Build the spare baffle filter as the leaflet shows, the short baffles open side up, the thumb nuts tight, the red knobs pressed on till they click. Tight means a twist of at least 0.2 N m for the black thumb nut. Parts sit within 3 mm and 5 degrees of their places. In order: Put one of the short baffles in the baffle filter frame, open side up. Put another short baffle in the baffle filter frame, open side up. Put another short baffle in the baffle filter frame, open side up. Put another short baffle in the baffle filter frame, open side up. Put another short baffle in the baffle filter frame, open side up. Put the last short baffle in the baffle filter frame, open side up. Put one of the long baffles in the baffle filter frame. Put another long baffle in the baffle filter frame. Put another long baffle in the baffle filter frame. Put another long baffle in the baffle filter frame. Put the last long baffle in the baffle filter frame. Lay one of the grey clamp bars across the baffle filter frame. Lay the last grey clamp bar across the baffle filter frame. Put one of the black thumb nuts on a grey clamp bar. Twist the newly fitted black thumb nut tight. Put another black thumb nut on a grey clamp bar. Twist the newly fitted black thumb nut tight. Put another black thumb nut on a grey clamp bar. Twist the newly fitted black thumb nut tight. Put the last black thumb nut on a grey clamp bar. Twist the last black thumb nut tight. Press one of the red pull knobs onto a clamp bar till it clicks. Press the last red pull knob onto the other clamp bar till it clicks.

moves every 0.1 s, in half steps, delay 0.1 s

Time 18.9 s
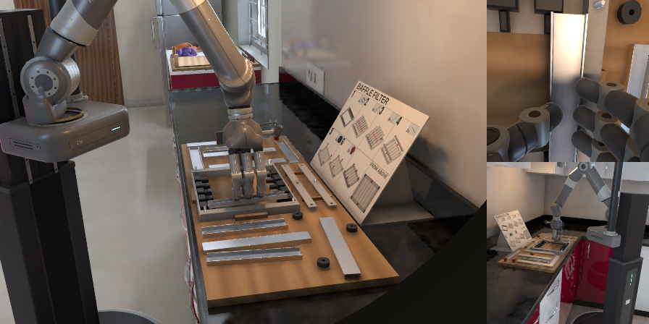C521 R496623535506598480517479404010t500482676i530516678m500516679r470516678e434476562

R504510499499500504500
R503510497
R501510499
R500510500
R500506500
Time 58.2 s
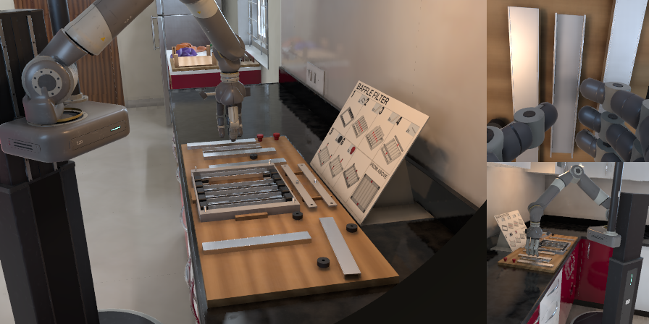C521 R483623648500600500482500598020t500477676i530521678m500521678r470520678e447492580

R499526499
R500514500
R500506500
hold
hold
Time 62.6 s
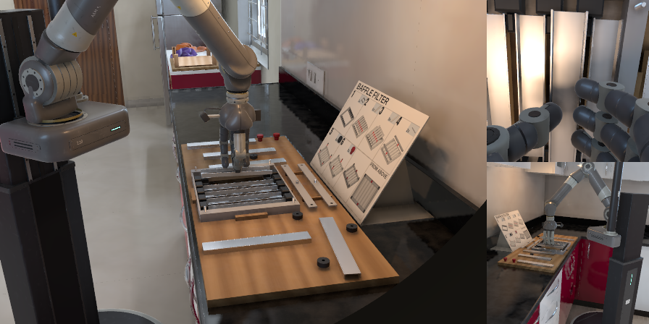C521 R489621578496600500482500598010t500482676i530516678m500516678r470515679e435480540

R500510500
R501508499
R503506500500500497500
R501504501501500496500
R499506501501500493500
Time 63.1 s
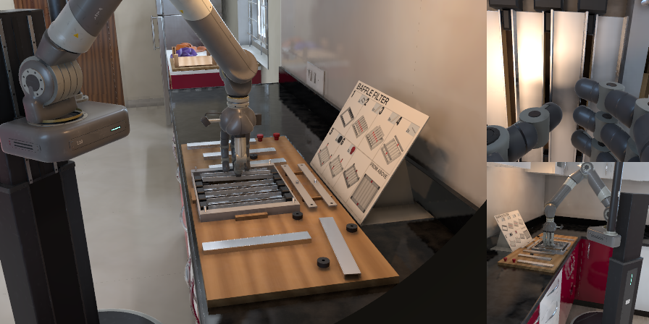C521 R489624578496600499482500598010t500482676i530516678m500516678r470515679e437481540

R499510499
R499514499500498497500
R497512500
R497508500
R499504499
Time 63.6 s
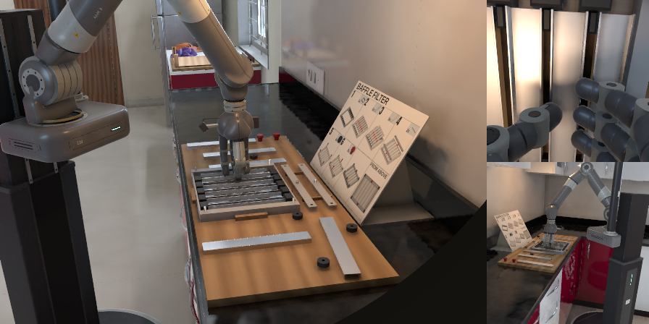C521 R489627578500600500482500598010t500482676i530516678m500516678r470515679e437481541

hold
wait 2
R500500500t500508496i500497498m500497498r500495498
Rt500502498i500500499m500500499r500500499
Rt500498500i500503500m500503500r500503500
Rt500497500i500503500
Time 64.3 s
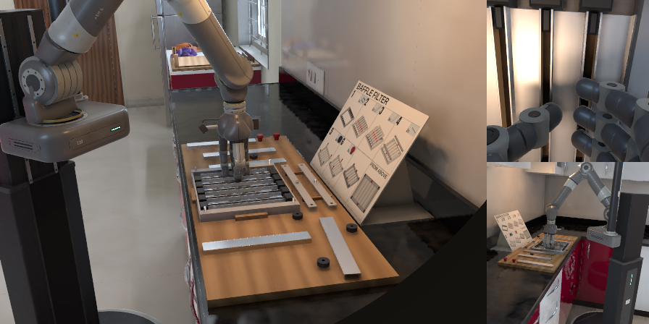C521 R488627578500600500482500598011t500482676i530516678m500516678r470516679e438482541

Rt500496500r500503499
R500498500t500498500r500502500
R500488500r500501500
R499474501
R499456510
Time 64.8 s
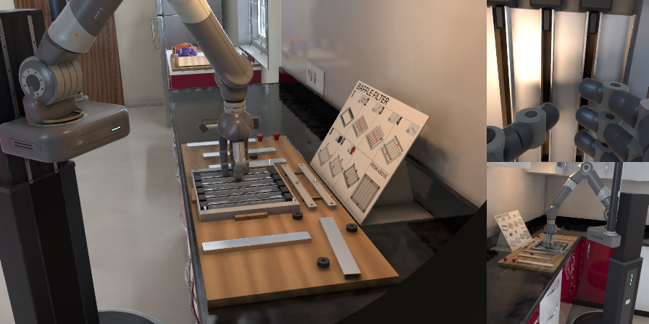C521 R489625578500600500482500598016t500479676i530519678m500518678r470519678e436480541

R500446525t500498500i500502500m500502500r500502500
R502450558
R503462589m500502500
R503478609
R503490617
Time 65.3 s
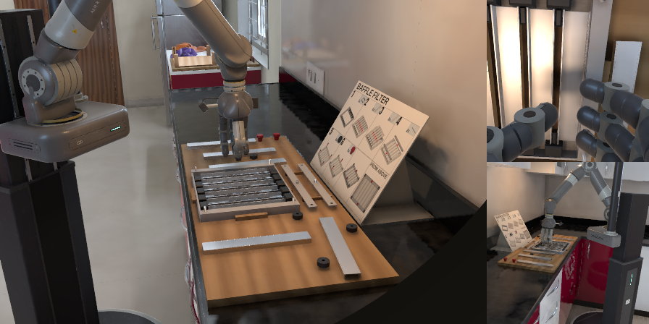C521 R489614590500600500482500598019t500477676i530520678m500520678r470521678e433476546

R503498620
R505502619
R503504612
R503506600
R503512581
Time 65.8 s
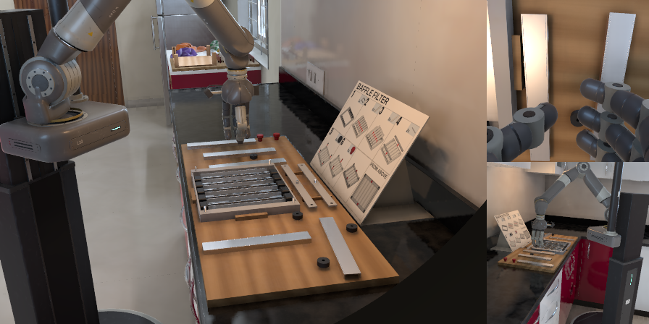C521 R490613622499600499482500598020t500477676i530521678m500521678r470521678e441482562

R501516559
R501518534
R500516514
R500510500
hold
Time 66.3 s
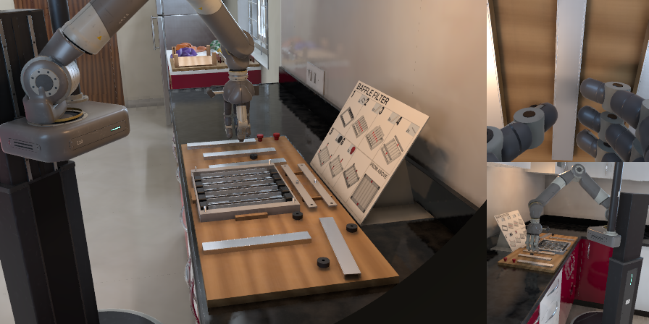C521 R490617636499600499482500598020t500477676i530521678m500521678r470521678e446488571

hold
hold
R497518500
R494536500500502500500
R496544501
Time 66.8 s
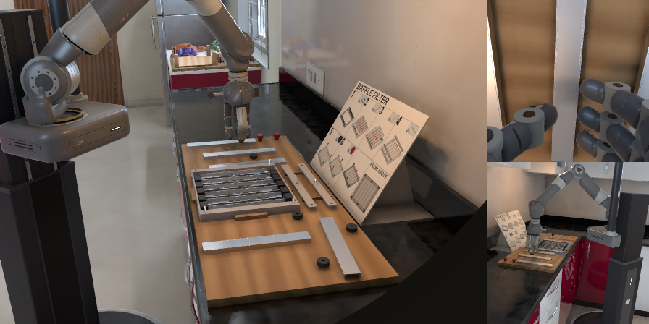C521 R490620636500600500482500598020t500477676i530521678m500521678r470521678e447490572

R497538500
R499526499501500499500
R499514499
R500506500
hold
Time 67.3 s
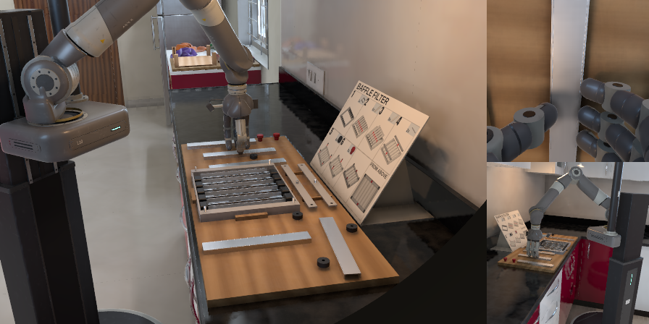C521 R489628636500600500482500598020t500477676i530521678m500521678r470521678e449493574

R500500500
Rt500504500i500496500m500496500r500495500
R500500500t500505500i500495500m500495500
Rt500505500i500495500m500495500r500494500
Rt500505500i500495500m500495500r500494500
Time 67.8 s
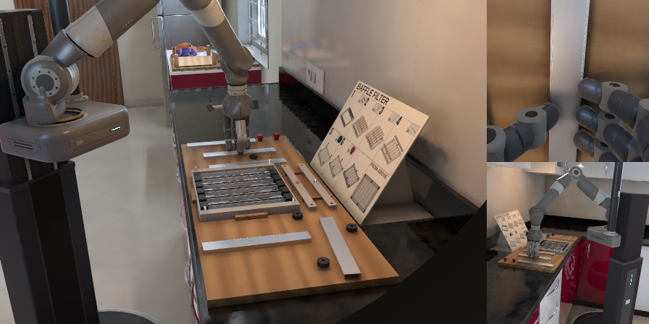C521 R489628636500600500482500598014t500480676i530517678m500517678r470517678e449493574

Rt500505500i500495500m500495500r500494500
Rt500501500i500495500m500498500r500498500
Rt500504499i500498499m500498499r500497499
Rt500507497i500497498m500497498r500496498
Rt500511495i500495497m500495497r500494497
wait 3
R500490500
R500478497
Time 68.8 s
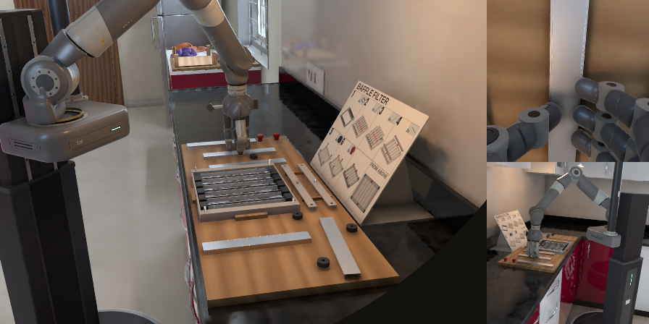C521 R489628636500600500482500598010t500481676i530515678m500515678r470515679e449493574

R498458493
R498444482
R499440452499500501500
R496450421
R497468400500500503500
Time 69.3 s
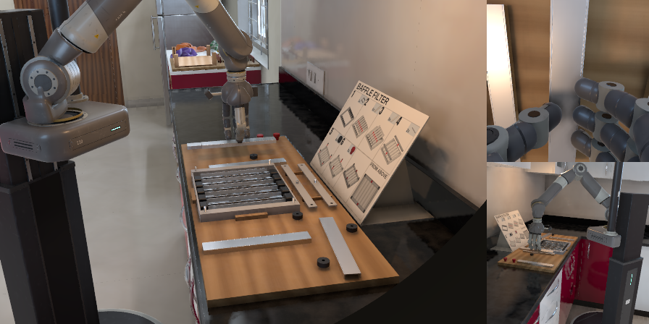C521 R489615629500600500482500598010t500481676i530515678m500515678r470515679e444486568

R495484393e475474431
R495496390499500504500e478482434
R495502390499500504500
R495508393
R496514401500500503500
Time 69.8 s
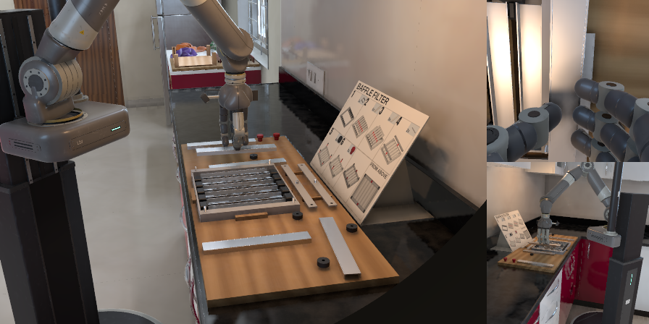C521 R488613599498600500482499598010t500481676i530515678m500515678r470515679e435478551

R499522421
R499528443
R498528470499500501500
R498520493
R500510500
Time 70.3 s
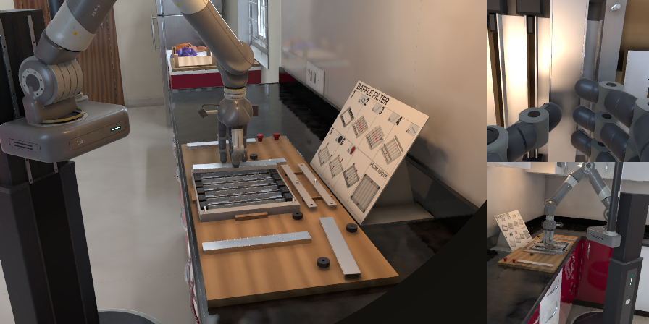C521 R487619583496600501482499598010t500481676i530515678m500515678r470515679e434479542

hold
hold
hold
R500504500
R500510500
R500512500499500501500
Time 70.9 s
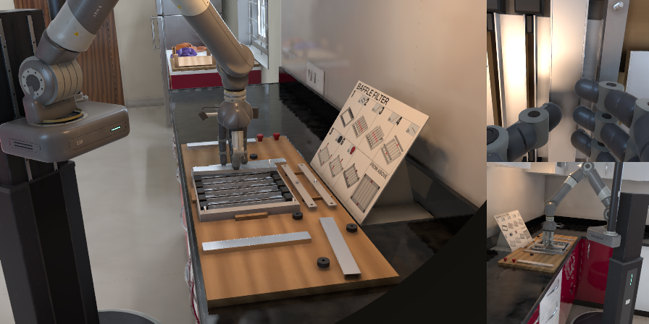C521 R487621583496600500482499598010t500481676i530515678m500515678r470515679e436480542

R501510501
R503506500500500497500
R503504500
R500504500501500496500
R500506500501500496500
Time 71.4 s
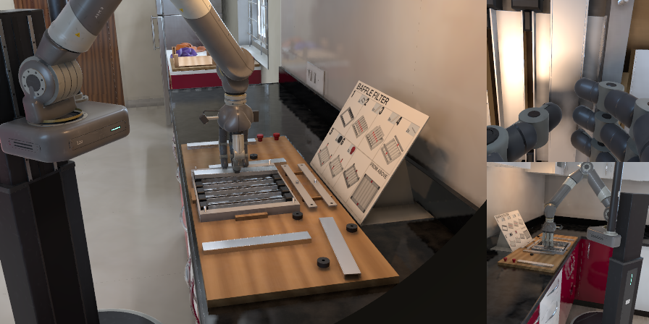C521 R488623583498600500482500598010t500481676i530515678m500515678r470515679e437481543

R497508500501500496500
R497508500500500497500
R499506499
R499504499
hold
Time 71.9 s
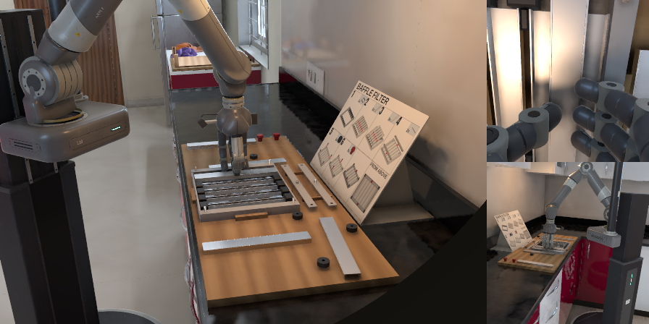C521 R487625583500600500482500598010t500481676i530515678m500515678r470515679e437481543

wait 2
Rt500509496i500496498m500495498r500495498
Rt500505498i500499499m500499499r500498499
Rt500499499i500502500m500502500r500502499
Rt500498500i500503500m500503500r500504500
Rt500497500i500504500m500504500r500504500
Ri500502500m500502500
R500494500r500501500
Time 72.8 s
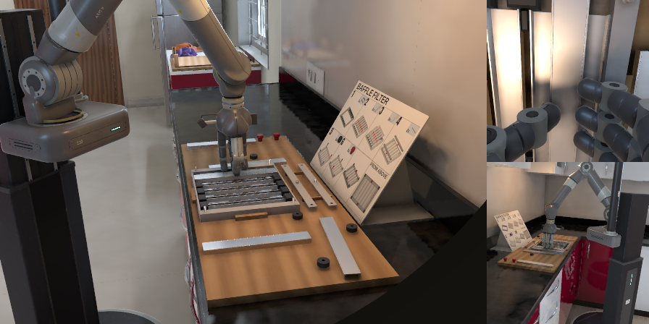C521 R487625583500600500482500598016t500480676i530519678m500519678r470519678e437481543

R500484500
R499468507
R497454517
R492454540t500498500i500502500m500502500r500502500
R488462569
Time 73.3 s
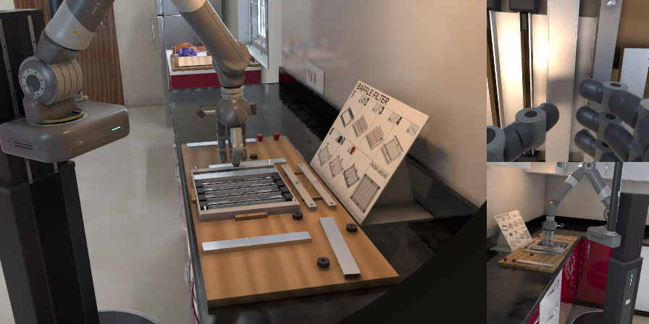C521 R487616588500600500482500598017t500479676i530519678m500519678r470519678e432476545

R485476596
R482488608500502500500
R482496611
R482498611
R482500611
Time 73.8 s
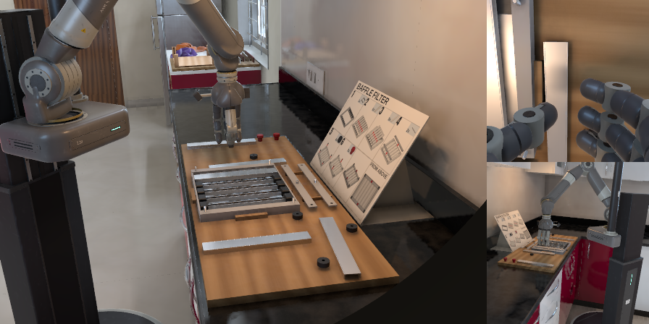C521 R482613616500600500483500599020t500477676i530521678m500521678r470521678e435478559

R479500611
R481500612
R482500611
R483504606
R485506599
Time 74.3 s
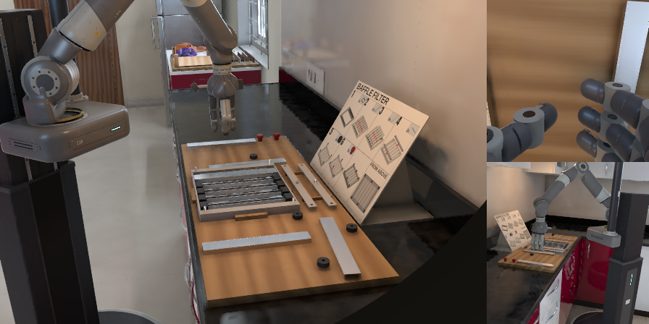C521 R477613647500600500483500599020t500477676i530521678m500521678r470521678e440484577

R484510585
R487514565
R492516543
R496516518
R499512504
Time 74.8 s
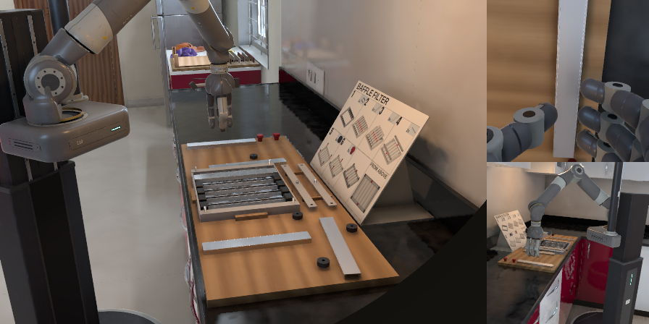C521 R474617662500600500483500599020t500477676i530521678m500521678r470521678e443490587

hold
hold
hold
R497520497500502500500
R494538497
R494544500
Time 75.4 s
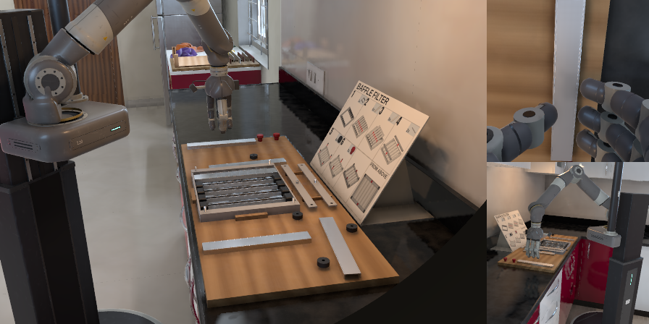C521 R473621662500600500484500599020t500477676i530521678m500521678r470521678e444493589

R497536500
R499526499
R500516500
R500506500
hold
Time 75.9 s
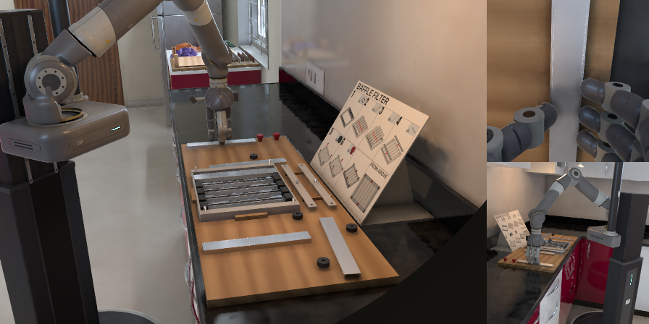C521 R473628662500600500484500599020t500477676i530521678m500521678r470521678e446496591

Rt500504500i500496500m500496500r500495500
R500500500t500505500i500495500m500495500r500494500
Rt500505500i500495500
Rt500505500i500495500m500495500r500494500
Rt500505500i500495500m500495500r500494500
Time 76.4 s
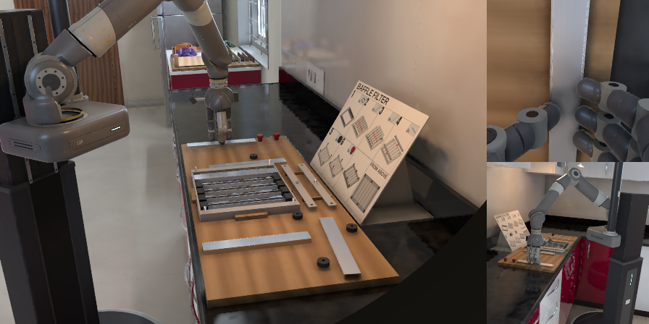C521 R473628662500600500484500599012t500481676i530516678m500516678r470516678e446496591

Rt500501500i500499500m500495500r500497500
Rt500503498i500499499m500499499r500498498
Rt500507497i500497498m500497498r500496498
Rt500511495i500495498m500496497r500494497
Rm500495498
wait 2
R500490500
R500478497
R501458493
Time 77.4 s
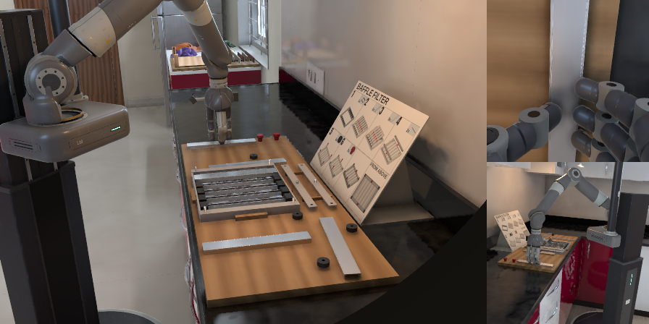C521 R473627662500600500484500599010t500481676i530515678m500515678r470515679e445495590

R503442480
R509440450
R514450419499500501500
R520468399
R518486392500500503500
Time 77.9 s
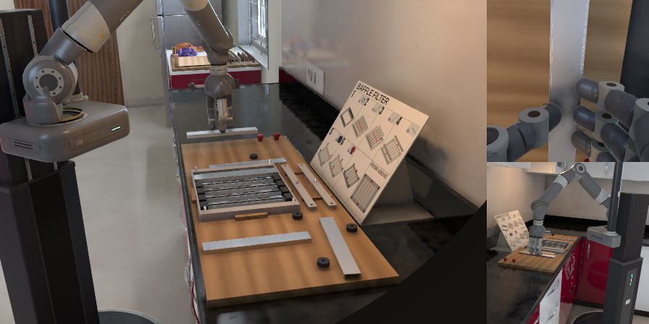C521 R476613649500600500483500599010t500481676i530515678m500515678r470515679e440483577

R518496389499500504500e492478428
R519498388e492482431
R521500389
R519500391499500501500
R518500389
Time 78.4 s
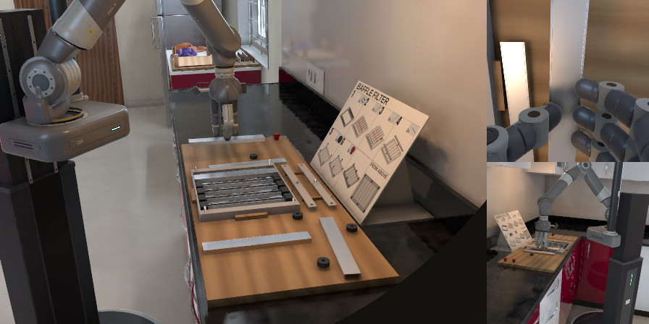C521 R481612619499600500483500599010t500481676i530515678m500515678r470515679e436478558

R518500389499498501500
R519500391500498503500
R519502391
R518506392499500501500
R517512399
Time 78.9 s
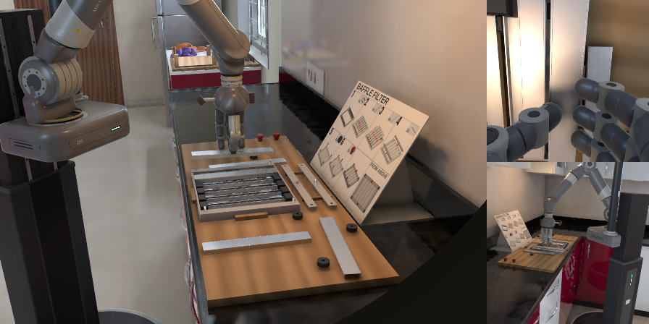C521 R486613588497600500482499598010t500481676i530515678m500515678r470515679e431476543

R514522422499500501500
R512530445
R507528470
R501520490
R497510500
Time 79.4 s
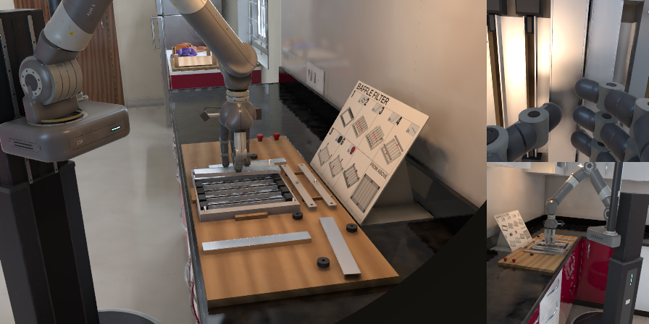C521 R489619572496600500482499598010t500481676i530515678m500515678r470515679e434479537

hold
hold
R501504499
R501510499
R500510500499500501500
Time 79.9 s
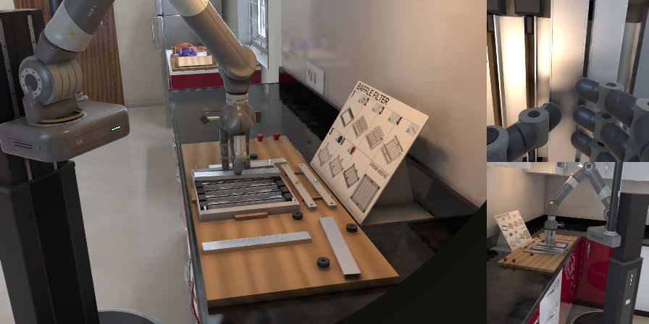C521 R489621572496600500482500598010t500481676i530515678m500515678r470515679e434479537

R500508500
R503508500500500497500
R504506501
R501504501501500496500
R500506500501500496500
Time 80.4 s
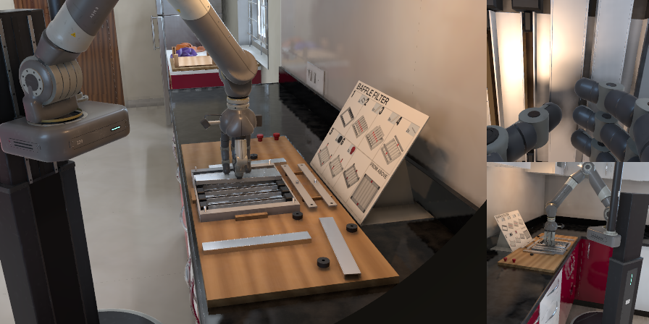C521 R490623572497600500482500598010t500482676i530515678m500515678r470515679e436480537

R499506499501500496500
R497508500500500497500
R497506500
R499504499
hold
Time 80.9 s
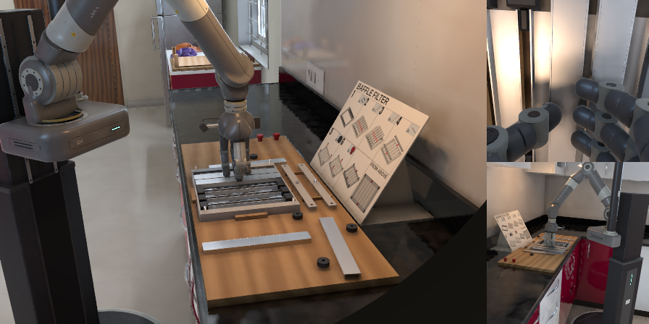C521 R489625572500600500482500598010t500482676i530515678m500515678r470515679e436480538

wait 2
Rt500509496i500495498m500496498r500495498
Rt500505498i500499499m500499499r500498499
Rt500499499i500502499m500502499r500502499
Rt500497500i500503500m500503500r500504500
Ri500503500m500503500
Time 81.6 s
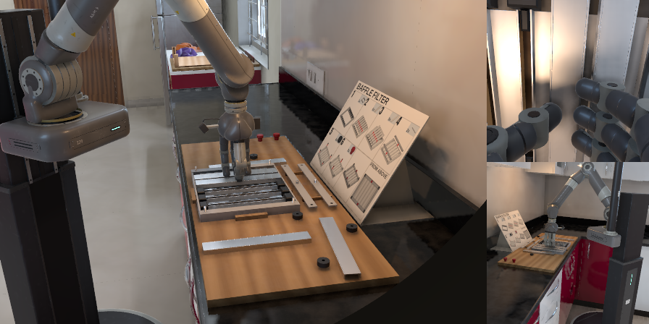C521 R489625572500600500482500598011t500482675i530516678m500516678r470516678e436481538

hold
R499496501r500501500
R499486501
R500470503
R502456510
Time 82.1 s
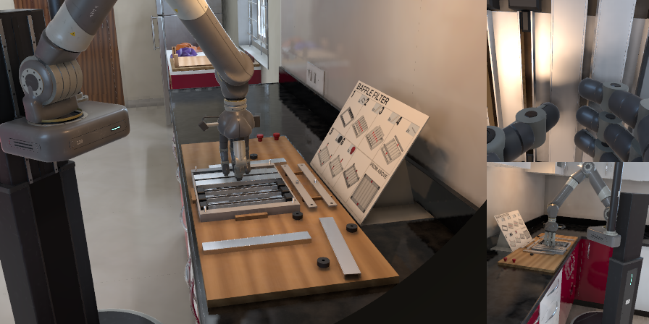C521 R489622572500600500482500598016t500479676i530519678m500519678r470519678e434479538

R505452532t500498500i500502500m500502500r500502500
R511460563500498500500
R516474587
R517488597500498500500
R516498596500498500500
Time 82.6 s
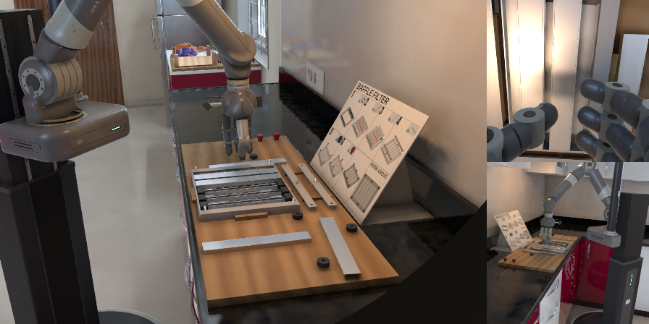C521 R492613588500600500481500598020t500477676i530521678m500520678r470521678e432476543

R516504590500498500500
R514510578500498500500
R509516559500498500500
R506518537
R502516516
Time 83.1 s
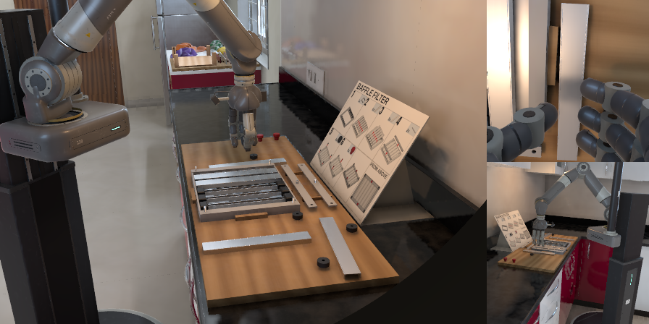C521 R495616608500600499479501598020t500477676i530521678m500521678r470521678e441482555

R500512503
hold
hold
hold
R501518501
R501538501
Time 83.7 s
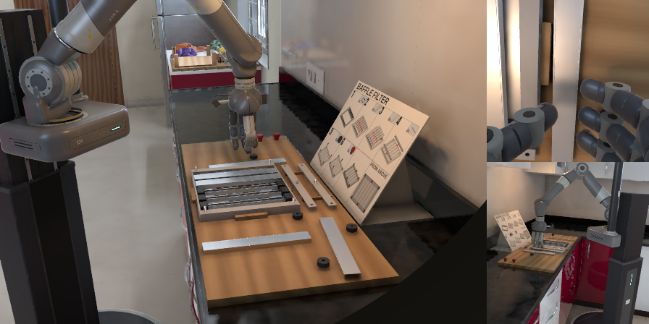C521 R495618610500600499479501598020t500477676i530521678m500521678r470521678e443484556

R501544501
R501538501501498499500
R499526499
R499514499
R500506500
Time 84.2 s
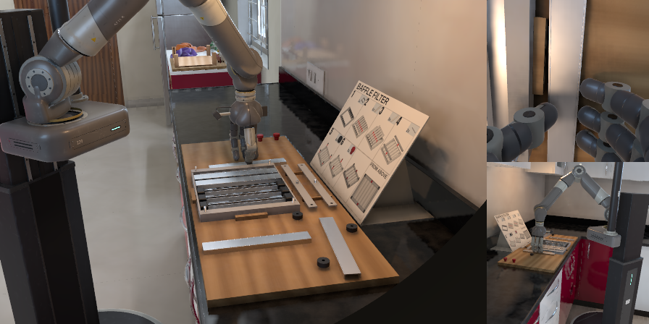C521 R496628610500600500479500598020t500477676i530521678m500521678r470521678e448489558

hold
R500500500
Rt500505500i500495500m500495500r500494500
hold
Rt500505500i500495500r500494500
Rt500505500i500495500m500495500r500494500
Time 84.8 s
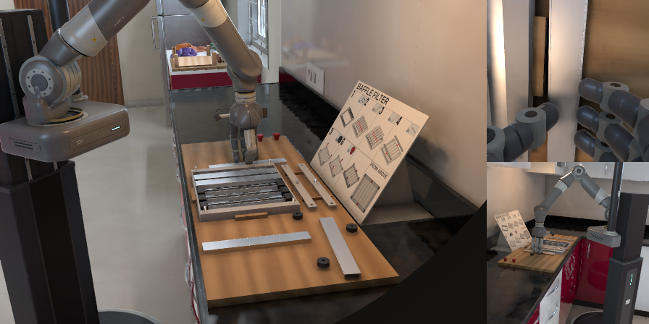C521 R496628610500600500479500598014t500480676i530518678m500518678r470517678e448490558

Rt500499500i500495500m500495500r500494500
Ri500495500r500499499
Rt500504498i500499499m500499499r500497498
Rt500509497i500498498m500499499r500497498
Rt500512496i500497498m500497498r500495498
Rt500512496i500496498r500494498
Ri500495498
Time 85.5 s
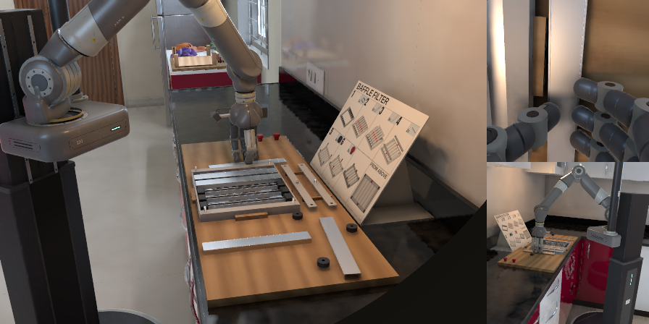C521 R496628610501600500478500598010t500481676i530514678m500514678r470514678e448490558

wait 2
R500492500
R500480500
R499460496
R498446484
R495442456500502503500
R493448429
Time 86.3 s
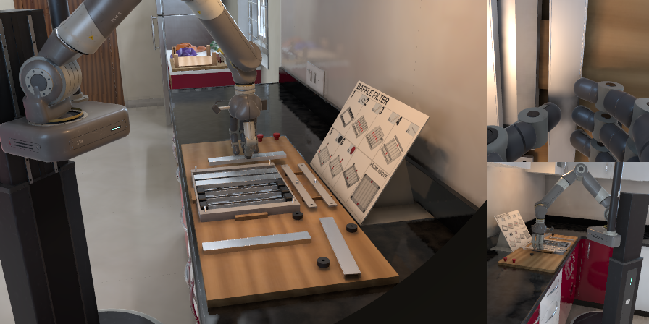C521 R496619608501600500478500598010t500481676i530514678m500514678r470514678e442483554

R493466410500502503500
R490482401
R490494398497502503500
R490500398499504504500
R490508401e481498451
